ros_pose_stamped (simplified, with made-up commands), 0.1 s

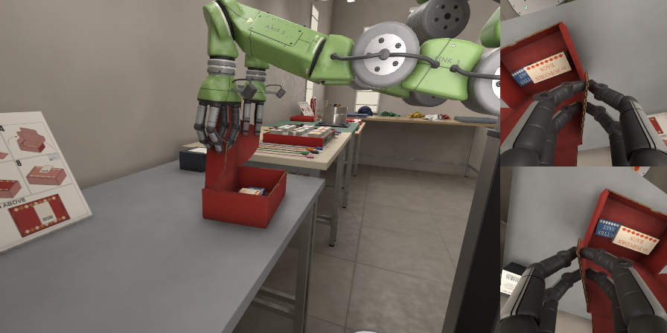R 557 -121 187, 7 0 -100, -31 95 -2, 0, tips 19 -12 146, 18 2 144, -18 8 146, -18 -6 145. L 569 128 188, 7 0 -100, 40 91 3, 0, tips 19 10 147, 18 -4 145, -18 -7 147, -18 6 146. Base. Camera 344 706 300, 24 -94 -25, -97 -25 2
right_pose: {position: {x: 0.5570, y: -0.1213, z: 0.1871}, orientation: {x: -0.160, y: 0.986, z: -0.006, w: 0.036}}
right_gripper: {position: 0.0000}
right_thumb: {thumb_x: 0.0188, thumb_y: -0.0122, thumb_z: 0.1463}
right_index: {index_x: 0.0184, index_y: 0.0020, index_z: 0.1441}
right_middle: {middle_x: -0.0184, middle_y: 0.0082, middle_z: 0.1461}
right_ring: {ring_x: -0.0184, ring_y: -0.0059, ring_z: 0.1451}
left_pose: {position: {x: 0.5692, y: 0.1283, z: 0.1877}, orientation: {x: 0.207, y: 0.978, z: 0.007, w: 0.034}}
left_gripper: {position: 0.0000}
left_thumb: {thumb_x: 0.0190, thumb_y: 0.0099, thumb_z: 0.1471}
left_index: {index_x: 0.0184, index_y: -0.0038, index_z: 0.1453}
left_middle: {middle_x: -0.0184, middle_y: -0.0075, middle_z: 0.1468}
left_ring: {ring_x: -0.0184, ring_y: 0.0064, ring_z: 0.1459}
base: {forward: 0.0000, left: 0.0000, turn_left: 0.000}

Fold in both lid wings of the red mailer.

right_pose: {position: {x: 0.5495, y: -0.1116, z: 0.1841}, orientation: {x: -0.047, y: 0.997, z: -0.001, w: 0.063}}
right_thumb: {thumb_x: 0.0186, thumb_y: -0.0016, thumb_z: 0.1418}
right_index: {index_x: 0.0184, index_y: -0.0093, index_z: 0.1386}
right_middle: {middle_x: -0.0184, middle_y: -0.0072, middle_z: 0.1388}
right_ring: {ring_x: -0.0184, ring_y: 0.0077, ring_z: 0.1386}
left_pose: {position: {x: 0.5607, y: 0.1190, z: 0.1846}, orientation: {x: 0.094, y: 0.994, z: 0.002, w: 0.062}}
left_thumb: {thumb_x: 0.0186, thumb_y: -0.0038, thumb_z: 0.1411}
left_index: {index_x: 0.0184, index_y: 0.0106, index_z: 0.1373}
left_middle: {middle_x: -0.0184, middle_y: 0.0084, middle_z: 0.1389}
left_ring: {ring_x: -0.0184, ring_y: -0.0085, ring_z: 0.1385}
base: {forward: 0.0000, left: 0.0001, turn_left: 0.000}
